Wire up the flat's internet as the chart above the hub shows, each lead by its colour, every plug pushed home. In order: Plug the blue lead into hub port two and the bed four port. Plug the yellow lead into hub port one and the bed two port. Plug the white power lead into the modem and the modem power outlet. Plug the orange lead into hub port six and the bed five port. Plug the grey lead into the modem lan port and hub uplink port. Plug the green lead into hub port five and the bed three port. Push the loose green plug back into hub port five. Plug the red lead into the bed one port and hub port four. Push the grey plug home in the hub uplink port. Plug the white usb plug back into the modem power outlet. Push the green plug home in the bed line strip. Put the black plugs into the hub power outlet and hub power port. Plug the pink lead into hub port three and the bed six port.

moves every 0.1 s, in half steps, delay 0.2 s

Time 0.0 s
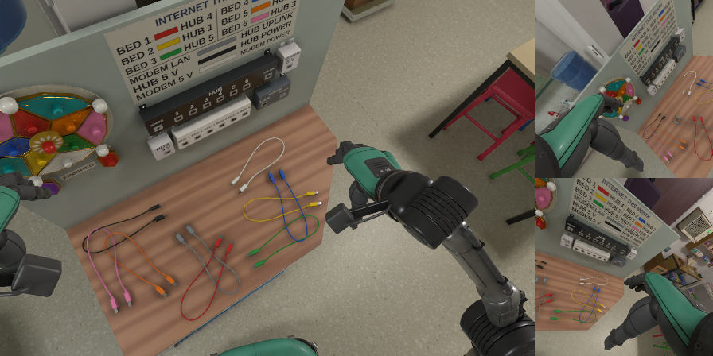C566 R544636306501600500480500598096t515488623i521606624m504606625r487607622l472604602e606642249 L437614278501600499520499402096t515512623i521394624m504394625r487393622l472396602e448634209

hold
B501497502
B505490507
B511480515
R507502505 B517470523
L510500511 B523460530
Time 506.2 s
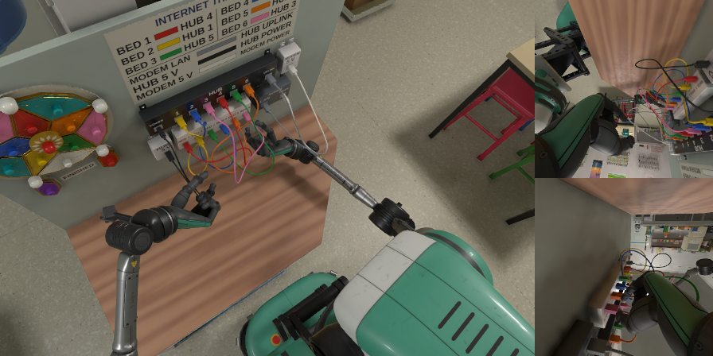C566 R510730390441429539426528439009t513530623i515565625m507544568r490540560l479539555e623752330 L481682325546506588465410524017t515476625i516431626m506457574r490460566l479461560e458693215

R545524479491506481500m499500502
R551520474489504479500r500500502l500500502
R554518472485504480500m500500502
R557516465483506482500m500500502r500500501l500500502
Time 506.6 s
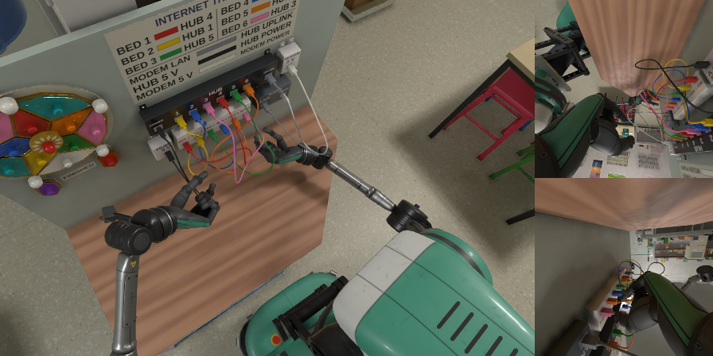C566 R519736387433440544428536441010t515529624i515565625m506543570r490540565l479539558e639751329 L481682325546506588465410524017t515476625i516431626m506457574r490460566l479461560e458693215

R558514457484506486500m500500502
R559510451484506488500m500500502
R560508444484506490500t500496500i500503500m500500502
R561504438489506494500i500504500
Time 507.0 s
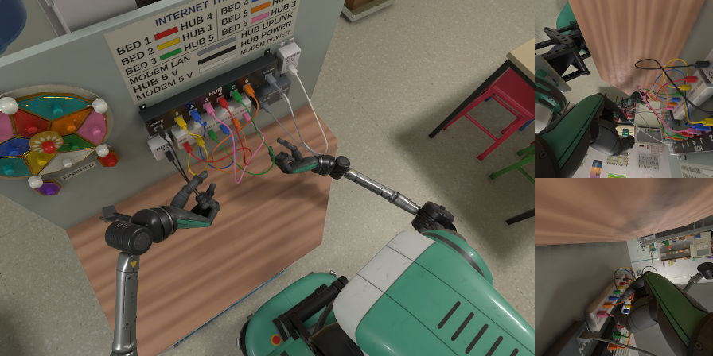C566 R531740379429454553430538439010t515529624i515565625m506543572r490540566l478539560e657746325 L481682325546506588465410524017t515476625i516431626m506457574r490460566l479461560e458693215

R561504436493504495500t500496500
R559502438495502497500
R554502441495502497500
R543500451
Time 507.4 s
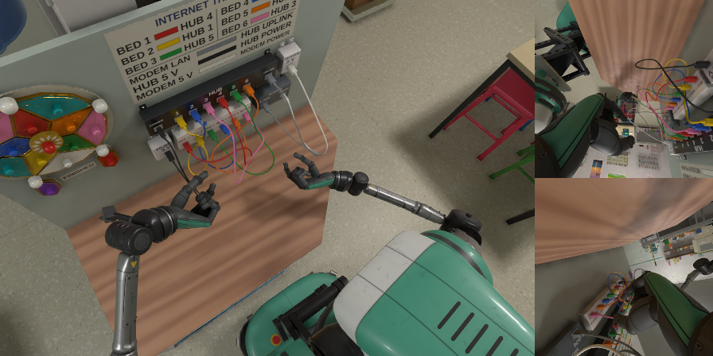C566 R543742366428463559430537439016t515525624i515569625m506543574r490540566l478539560e672740315 L481682325546506588465410524017t515476625i516431626m506457574r490460566l479461560e458693215

R533500465
R519500481
hold
hold
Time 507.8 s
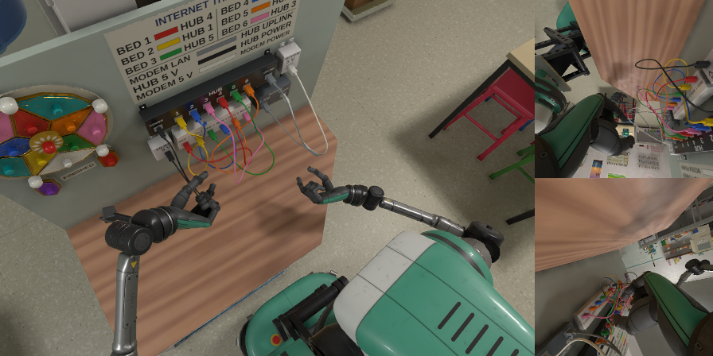C566 R552742357428465560430537438017t515524624i515569625m506543574r490540566l478539560e679737307 L481682325546506588465410524017t515476625i516431626m506457574r490460566l479461560e458693215

hold
hold
hold
hold
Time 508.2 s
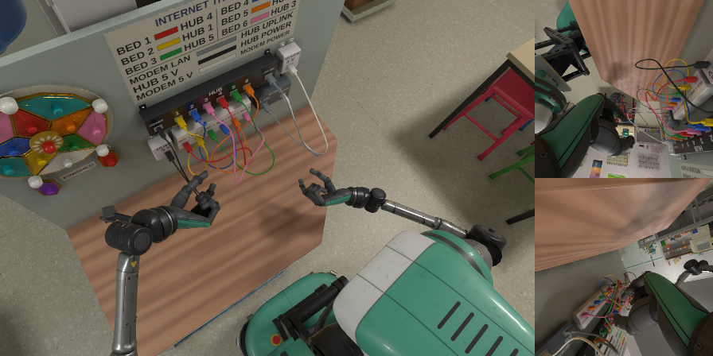C566 R552742357429465560430536439017t515524624i515569625m506543574r490540566l478539560e679737306 L481682325546506588465410524017t515476625i516431626m506457574r490460566l479461560e458693215

hold
hold
hold
hold
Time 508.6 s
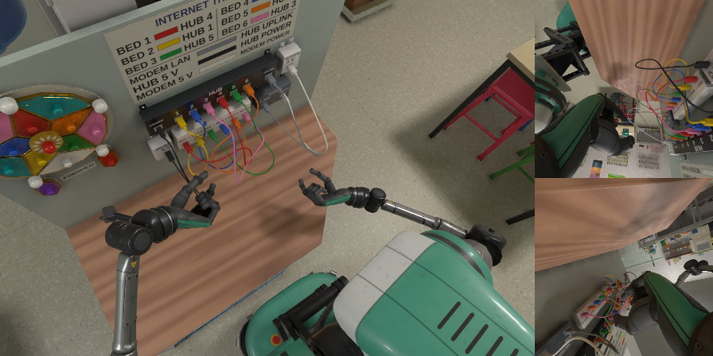C566 R552742357429464560430536439017t515524624i515569625m506543574r490540566l478539560e679737306 L481682325546506588465410524017t515476625i516431626m506457574r490460566l479461560e458693215

hold
hold
hold
hold
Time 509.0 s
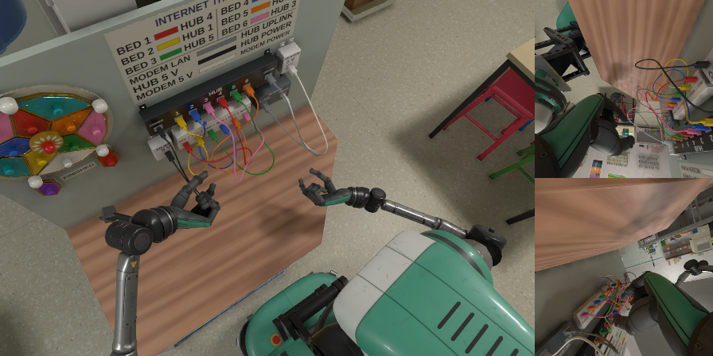C566 R552742357429464560430536439017t515524624i515569625m506543574r490540566l478539560e679737306 L481682325546506588465410524017t515476625i516431626m506457574r490460566l479461560e458693215

done
